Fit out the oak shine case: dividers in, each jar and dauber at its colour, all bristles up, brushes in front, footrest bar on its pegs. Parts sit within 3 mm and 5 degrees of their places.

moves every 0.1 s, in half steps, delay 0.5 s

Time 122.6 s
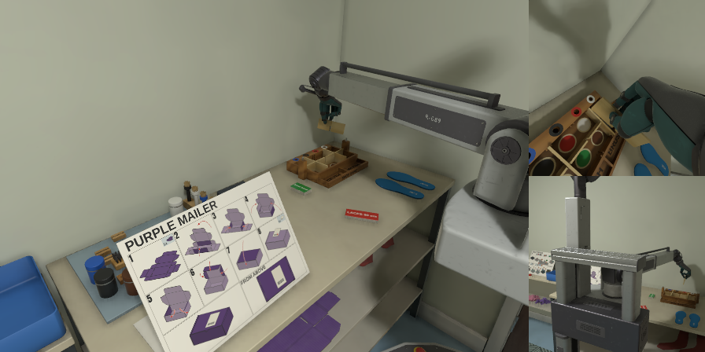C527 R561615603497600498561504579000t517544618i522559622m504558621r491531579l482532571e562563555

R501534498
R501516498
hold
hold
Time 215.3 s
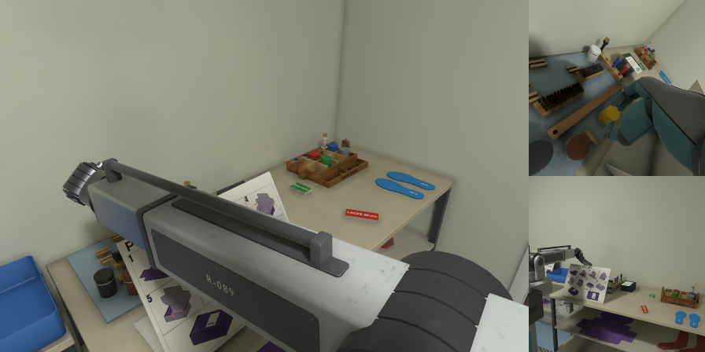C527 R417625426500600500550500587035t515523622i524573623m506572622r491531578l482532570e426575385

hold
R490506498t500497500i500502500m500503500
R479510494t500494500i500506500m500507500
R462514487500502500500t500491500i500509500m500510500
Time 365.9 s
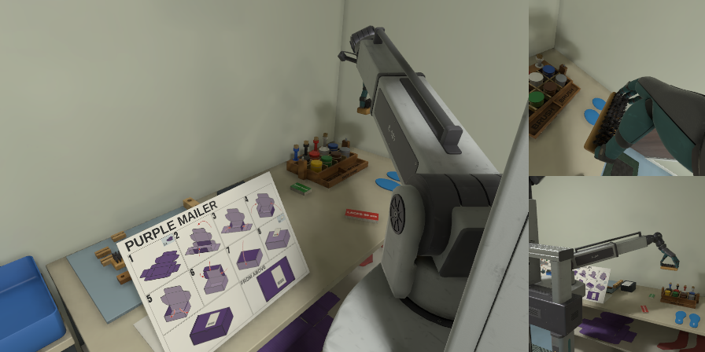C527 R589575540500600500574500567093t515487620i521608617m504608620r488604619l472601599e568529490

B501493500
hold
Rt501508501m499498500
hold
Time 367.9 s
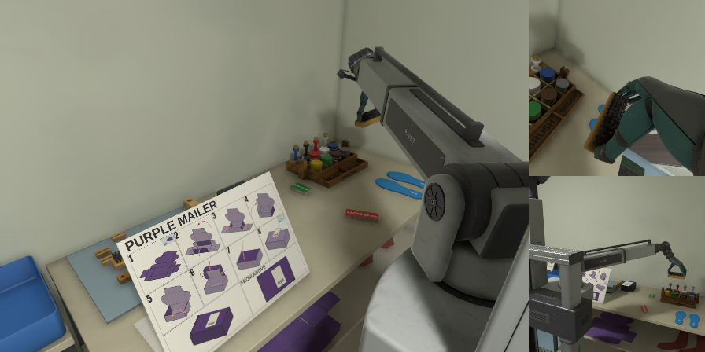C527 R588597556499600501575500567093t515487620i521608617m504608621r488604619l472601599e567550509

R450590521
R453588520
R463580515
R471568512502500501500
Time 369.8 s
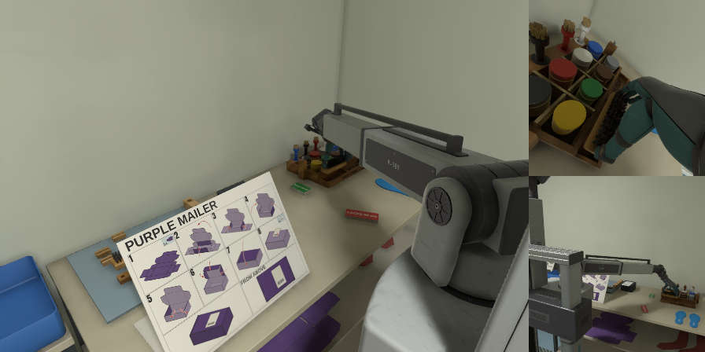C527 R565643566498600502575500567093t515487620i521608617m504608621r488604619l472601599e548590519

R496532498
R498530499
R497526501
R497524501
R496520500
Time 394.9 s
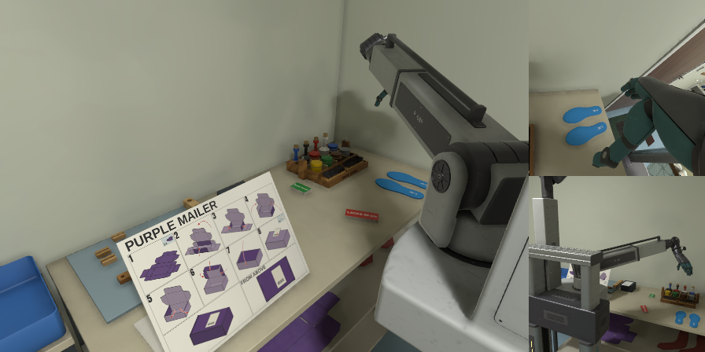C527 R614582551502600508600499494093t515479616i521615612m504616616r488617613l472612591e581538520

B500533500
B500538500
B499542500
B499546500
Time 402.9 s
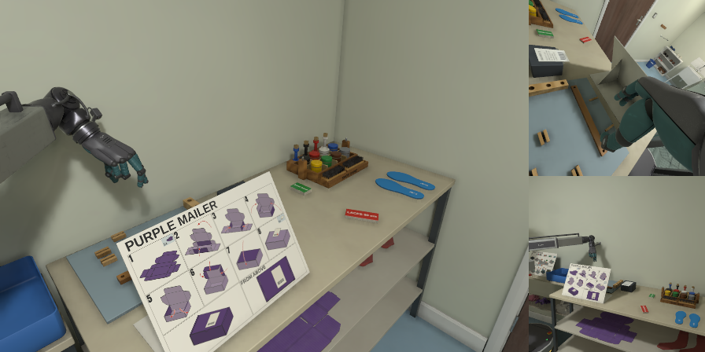C527 R407600448505599509596498471063t515509622i523589623m506585623r491532578l482533570e375552423

R533594503503528499500t500502499i500494500m500496499r500499497l501499499
R530590502503530499500t500499500i500498500m501500500r500500499l500500501
R523576501503528499500t500503500m500501500l500500501
R514558502502524501500t500501500i500499500m500501500
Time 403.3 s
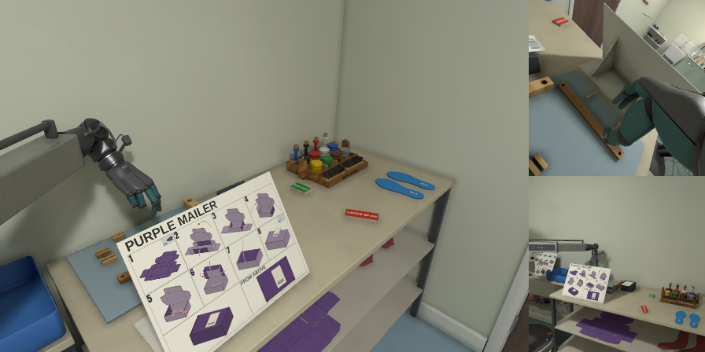C527 R416621449507599510586499448045t515517622i523579623m506576623r491532578l482533570e383570430

R508542501500516500500t500508499i500496500m500496500r500499498l501500499
R504532500t500501500i501500500m500501500r500499500l500500501
R500522500i500502500
Ri500503500m500502500
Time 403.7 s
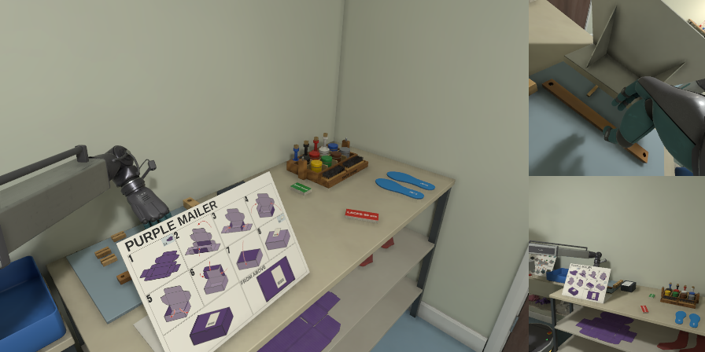C527 R424643449510599510570500429042t515518622i523574623m506574622r491531578l482532570e393592437

Rt500499500
hold
hold
R498502499
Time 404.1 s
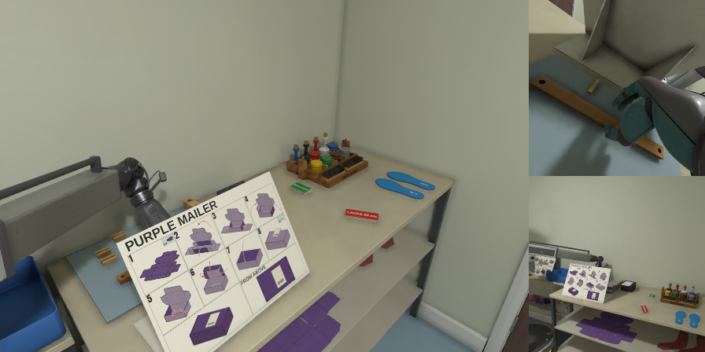C527 R425650449510599510565500424037t515521622i524573623m506574622r491531578l482532570e396597439

hold
R500502500
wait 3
R497510501
R497518501
R498528504
R498534504
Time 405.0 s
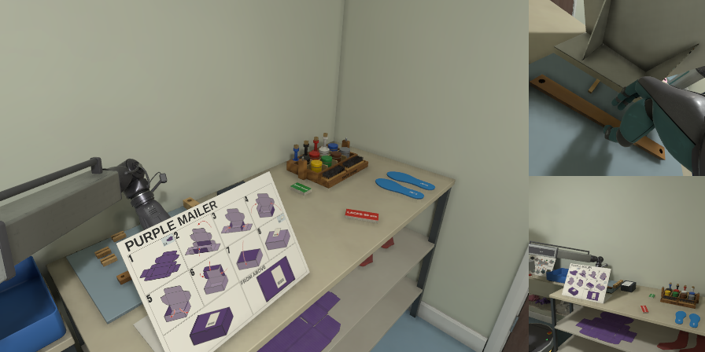C527 R426650449510599510565501424040t515520622i523575623m506575622r491531578l481532571e396598439

R497530501
R498522499
R498512499
hold
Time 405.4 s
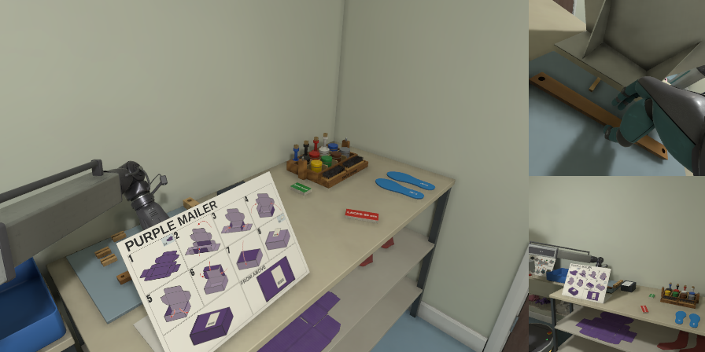C527 R426654450510599510565500424040t515520622i523575623m506575622r491531578l481532571e396601440

Rm500501501
hold
Rt500502500i500499500m500500501
Rt500505500i500495500m500496500
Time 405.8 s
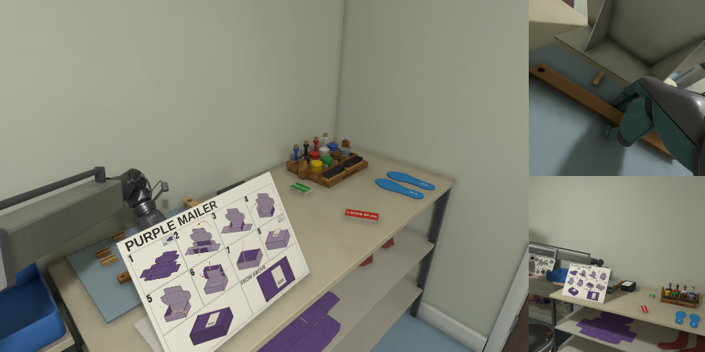C527 R426658450510599510565500424040t515520622i523575623m506575622r491531578l481532571e396605440

Rt500508500i500492500m500493500
Rt500510500i500490500m500489500
Rt500502500i500499500m500498500r500500499
Rt500507498i500497499m500496498r500500497l501500498
Rt501513495i499494498m499494497r500499496l502499496
Rt501516494i499491498m499492497r500499496
Rr500499496l502500496
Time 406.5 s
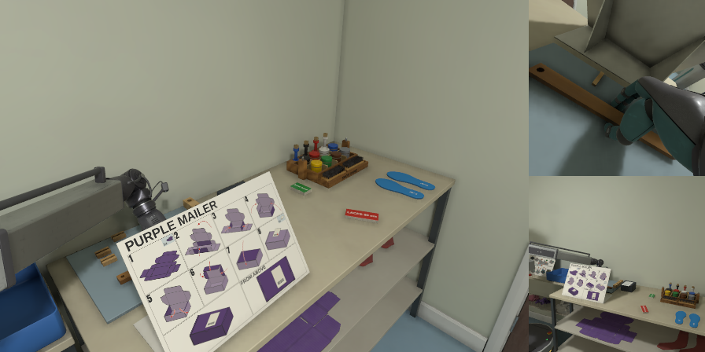C527 R426658450511599509565500424029t515526622i524569623m507570623r491531578l481532571e396605440

R497490501m500492498r500499496l502500496
R497476501t502514496r500499496l501499496
R496456498i499491498r500499496l501499496
R493438495r500499496l500499496
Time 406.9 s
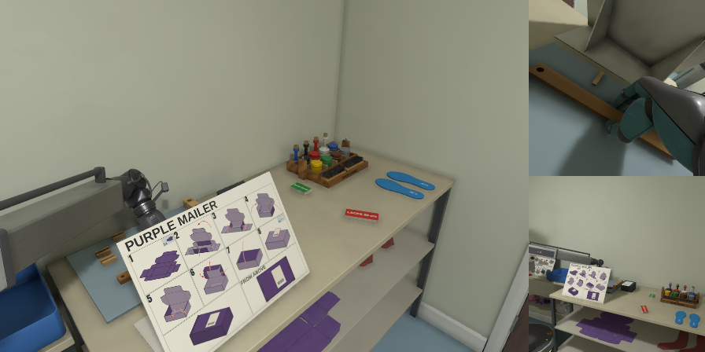C527 R426658450510599509565500424022t515530621i524567623m506567622r492531576l482532568e396605440

R486420492r500499496
R481408488t501515495r500499496l500500498
R476414485498486499500
R475426483498470499500r500500497l501501499
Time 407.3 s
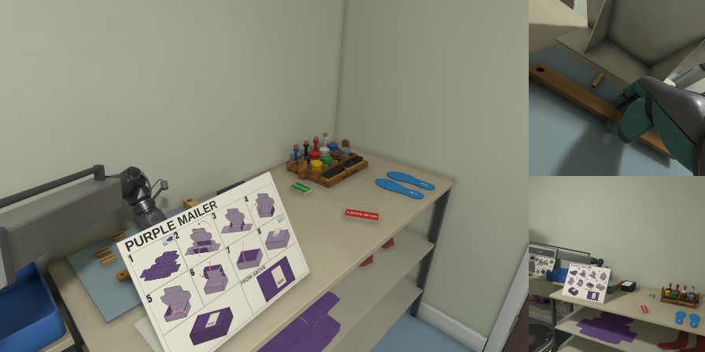C527 R425656450510599510565500424021t515530621i524567623m506567622r492529572l484531563e396603440

R473432482500464500500
R470432479500464500500
R466432477500462500500r500500497l500500499
R463434476500462500500
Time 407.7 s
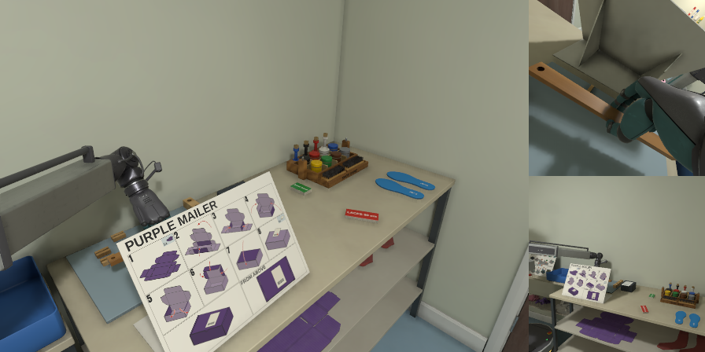C527 R423638448510599510565501424021t515530621i524566623m507566622r492528568l483530559e394587437

R461434473501464498500
R460436470500464500500
R458438471500462500500
R460438472500462500500
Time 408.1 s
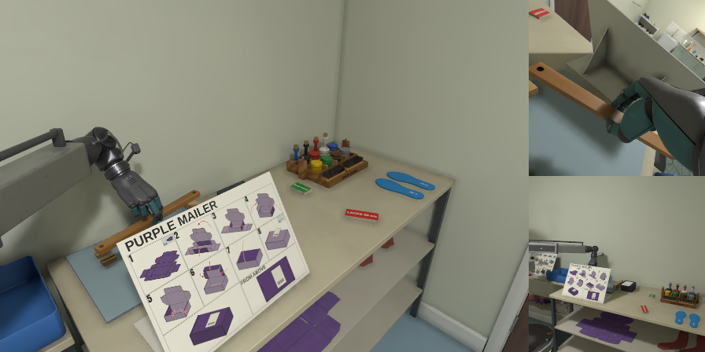C527 R417622444508599511582500443021t515530621i524566623m507566622r492528566l484531557e386573426

R456434471500464500500
R450430468500466500500
R451430467500466500500
R453436467499464502500
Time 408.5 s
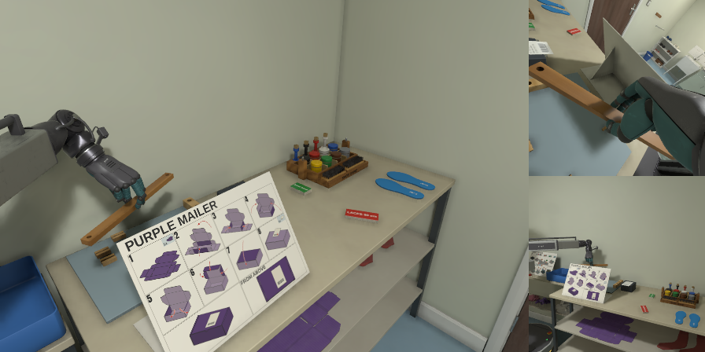C527 R408605437504599513596500473021t515530621i524566623m507566622r492528564l483531556e376557408

R460450472499464502500
R467464480500464500500
R476480485500468500500
R484492491500476500500
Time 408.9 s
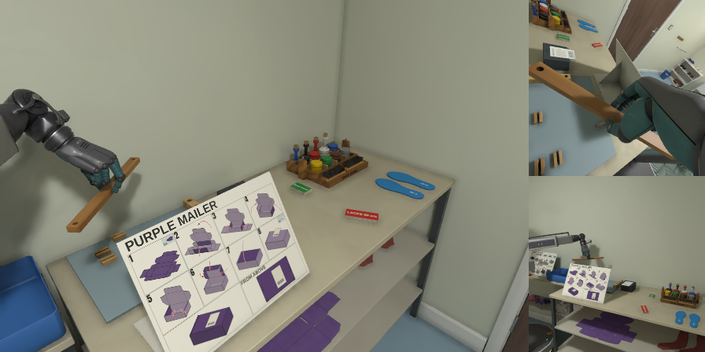C527 R399591431501599514600500497021t515530621i524566623m507566622r492528564l483531556e371547396

R491504496500484500500
R493512497500492500500
hold
hold
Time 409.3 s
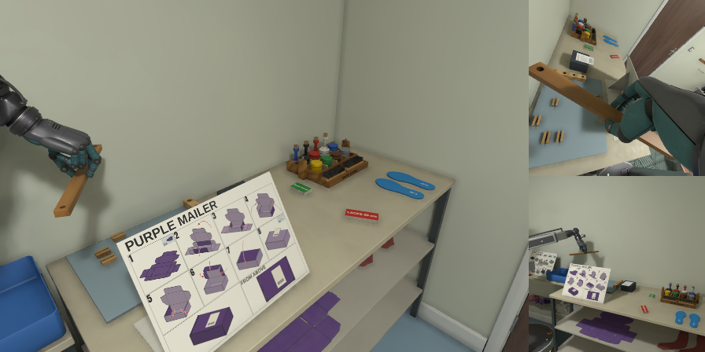C527 R390578424496599513596500528021t515530621i524566623m507566622r492528564l483531556e367537381

R497502501499500502500
hold
hold
hold
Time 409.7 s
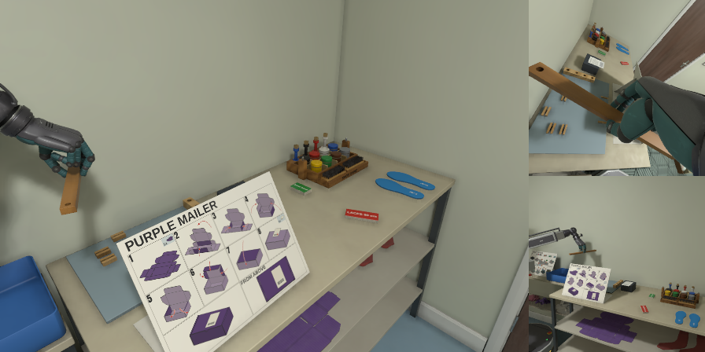C527 R388578422495599513593500538021t515530621i524566623m507566622r492528564l483531556e367537378

hold
R499504502
R498504504
hold
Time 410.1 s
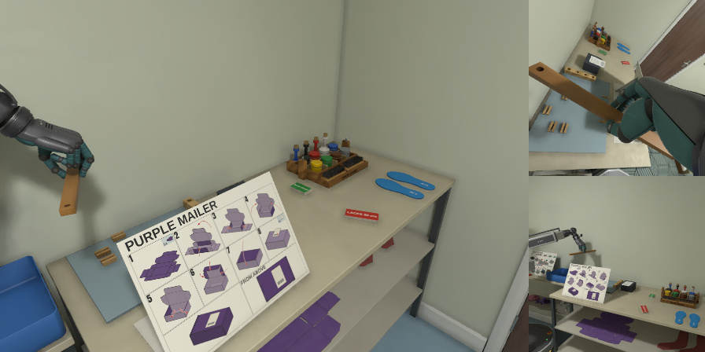C527 R388579422494599513593501538021t515530621i524566623m507566622r492528564l483531556e367537378

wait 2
B497500500
B489499500
B478497500
B467496500
B458495500
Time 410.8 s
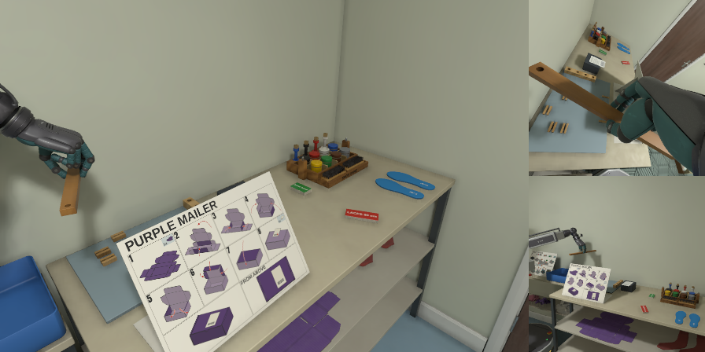C527 R388579423494599513593501538021t515530621i524566623m507566622r492528564l483531556e367537379

R503500497 B449493500
B443492499
B439493499
B437493500
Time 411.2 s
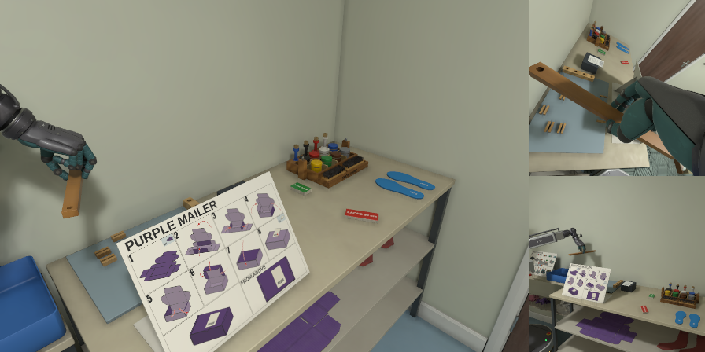C527 R392579419495599512593500538021t515530621i524566623m507566622r492528564l483531556e374537373

B437492500
B439492500
B443493500
B450494499
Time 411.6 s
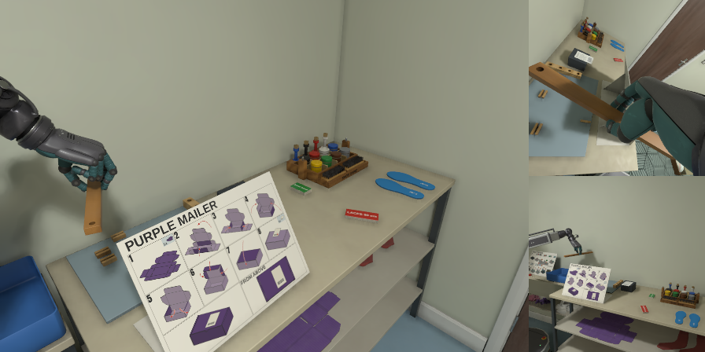C527 R409579405494599513593500538021t515530621i524566623m507566622r492528564l483531556e388537361

B459495499
B468496500
B479497500
B490498500
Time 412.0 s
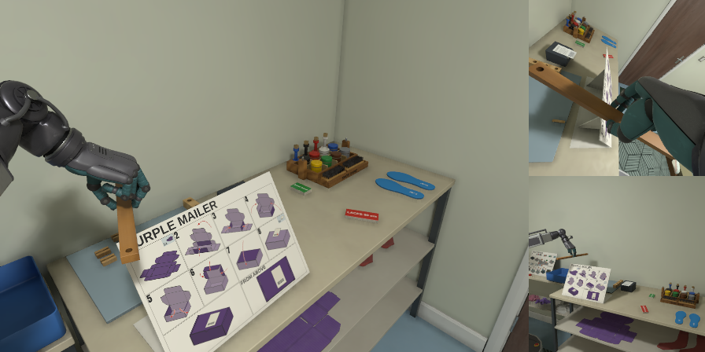C527 R433579385494599513593501538021t515530621i524566623m507566622r492528564l483531556e414537339

B498498500
B501495500
B501491500
B500486500
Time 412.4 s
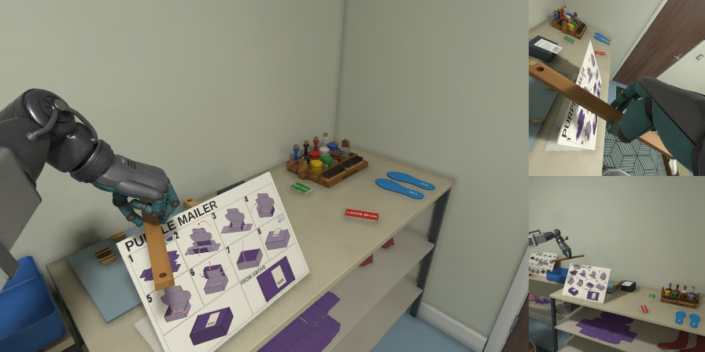C527 R445579375494599513593501538021t515530621i524566623m507566622r492528564l483531556e424537331

B500481500
B500477501
B501474501
B501470500
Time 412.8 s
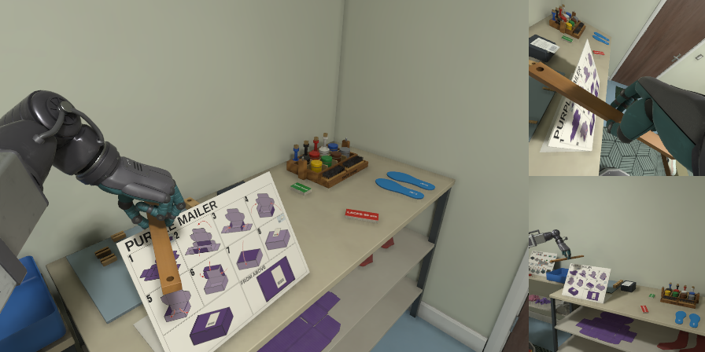C527 R447579374494599513593500538021t515530621i524566623m507566622r492528564l483531556e426537330

Rt503515495r500501498 B501465500
B501461500
B501458501
B501455501
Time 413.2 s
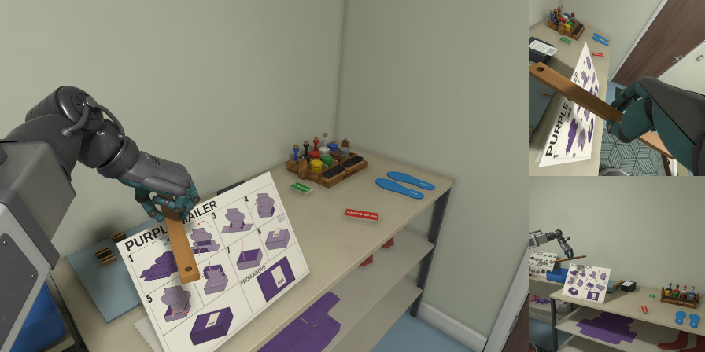C527 R453579379494599513593500538021t515530621i524566623m507566622r492528564l483531556e432537335

B501452500
B501449500
B501445501
B501442501
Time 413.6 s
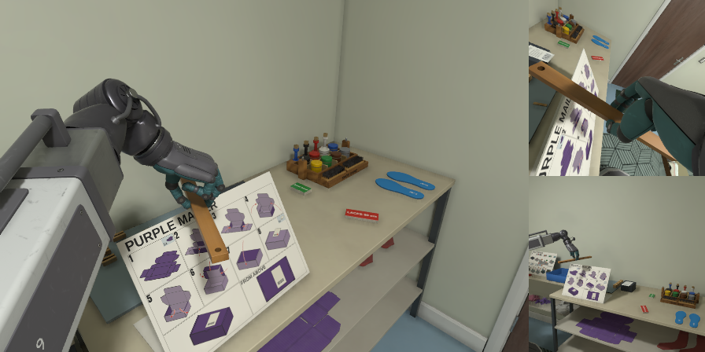C527 R464579390494599513593500538021t516530621i524566623m507566622r492528564l483531556e443537346

Rt501515495m499494498 B501440501
B501439501
B501437500
B501435500
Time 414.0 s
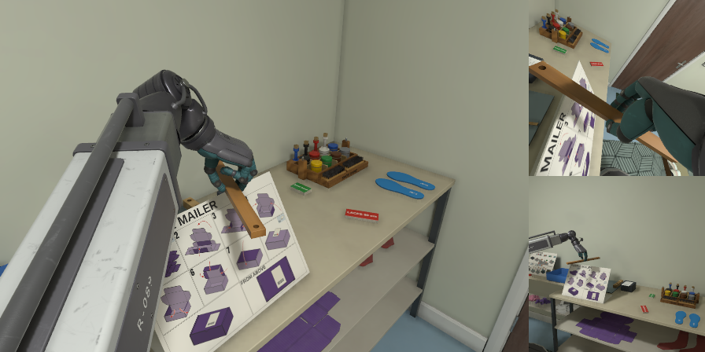C527 R479579405494599513593500538021t516530621i524566623m507566622r492529564l483531556e458537361

B502433501
B502431501
B501431501
B501431501
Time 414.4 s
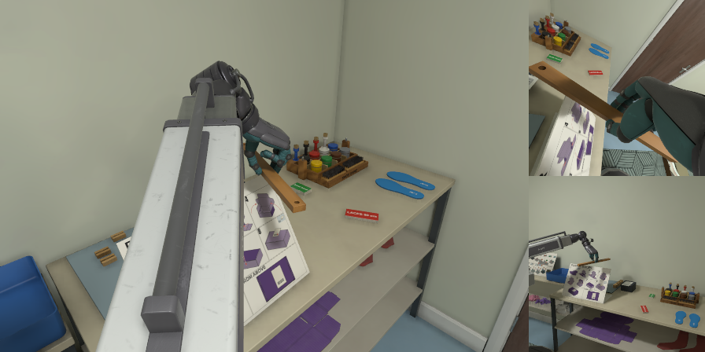C527 R498579423494599513592501538021t516530621i524566623m506566622r492529564l483531556e477537379

B502430501
B502430500
B501430500
B501431501
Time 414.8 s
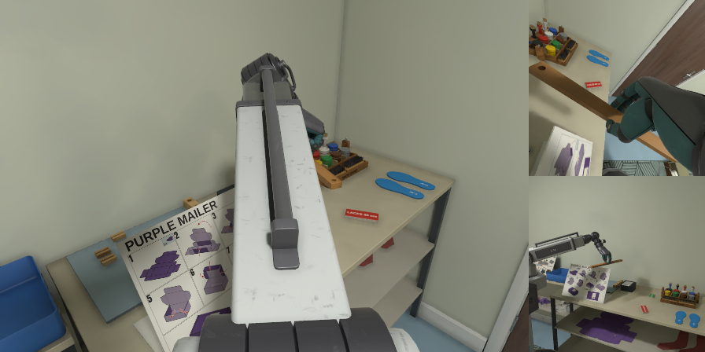C527 R519579444494599513592500538021t516530621i524566623m506566622r492529564l483531556e498537400

Rt500514495 B502431501
B502432501
B501434501
B501436501
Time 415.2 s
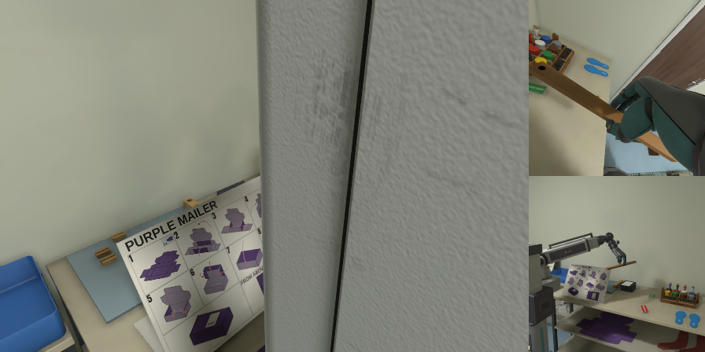C527 R544579469494599513592501538021t516530621i524566623m506566622r492529564l483531556e526537427

B501437501
B501439500
B501442500
B501445500
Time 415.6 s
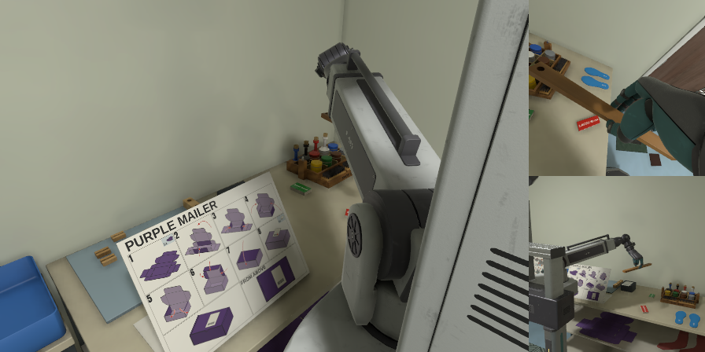C527 R562580489494599512592501539021t515530621i524566623m506566623r492529564l483531556e541536440

B501447501
B502449501
B501452501
B501456500
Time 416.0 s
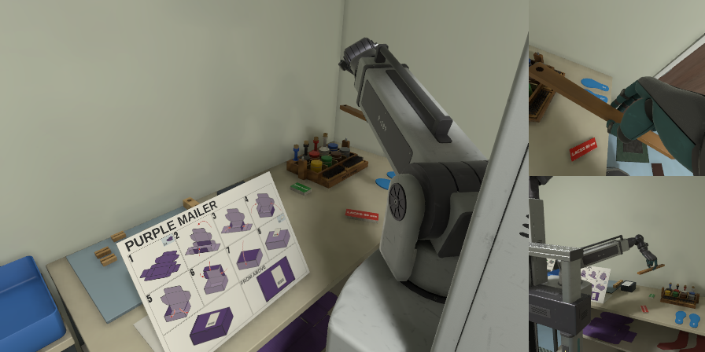C527 R583579507494599513592501539021t515530621i524566623m506566623r492529564l483531556e560536459

B501460500
B501463501
B500467501
B500471500
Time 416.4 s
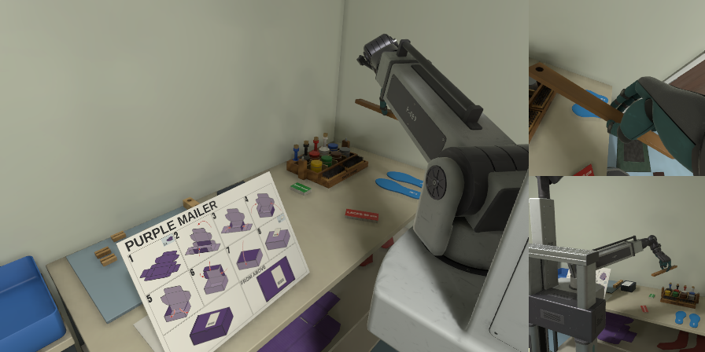C527 R599579524494599513592501539021t515530621i524566623m506566623r492529564l483531556e575536479

B500475500
B501480500
B501485500
B500489501
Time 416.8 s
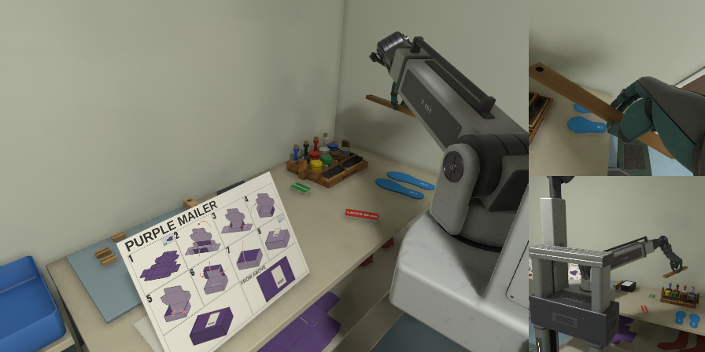C527 R612579537494599513592501539021t515530621i524566623m506566623r492529564l483531556e588536492

B500493501
hold
hold
hold
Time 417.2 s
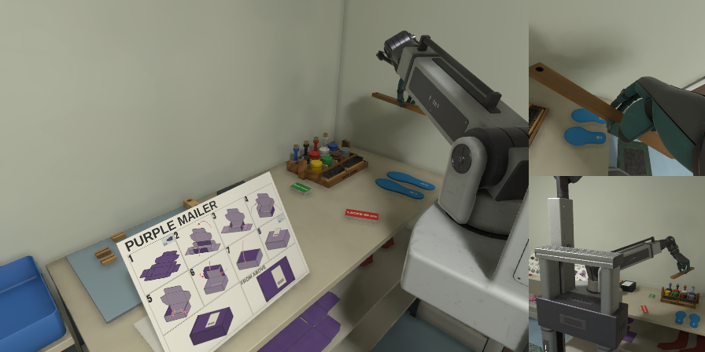C527 R619579545494599513592500539021t515530621i524566623m506566623r492529564l483531556e598536501

R496504505500496500500
R489508510500490500500
R480512515500484500500
R474518519500480500500
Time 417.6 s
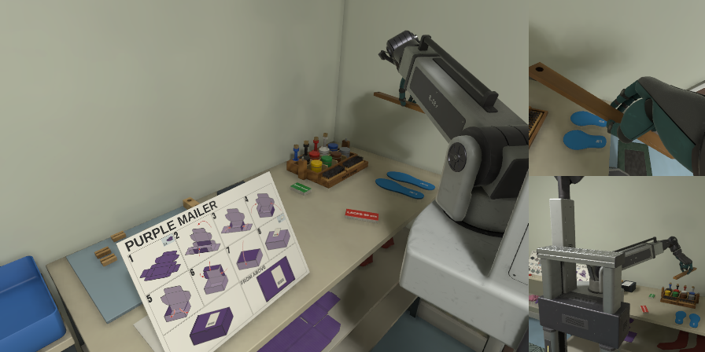C527 R622579547494599513592501539021t515530621i524566623m506566623r492529564l483531556e601536503

R467522525500472500500t502514495m500493497
R463526530500466500500
R460530533500466500500
R459530534502464501500
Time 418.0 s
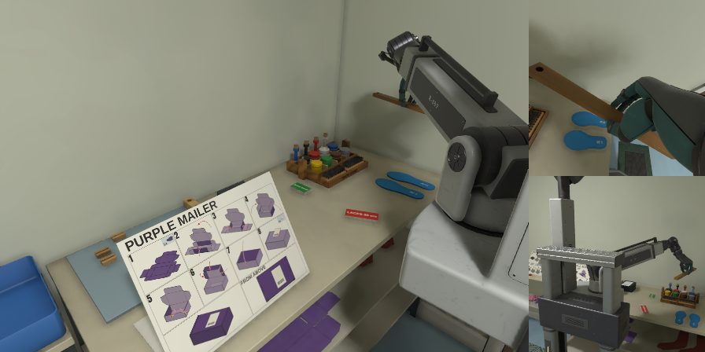C527 R621580548493599512590501543021t515530621i524566623m506566623r492529564l483531556e602537503

R459530534502462501500
R458530532500464500500
R458530532500464500500
R459532534502462501500
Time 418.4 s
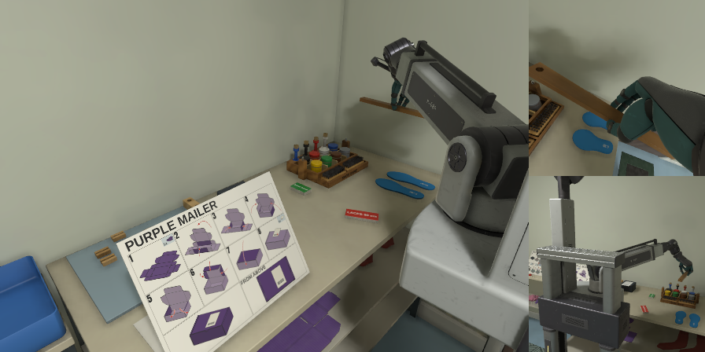C527 R613586554491599510578501563021t515530621i524566623m506566622r492529564l483531556e600543506

R459530534502462501500
R457530534502464501500
R457530534502464501500
R460530533500462500500
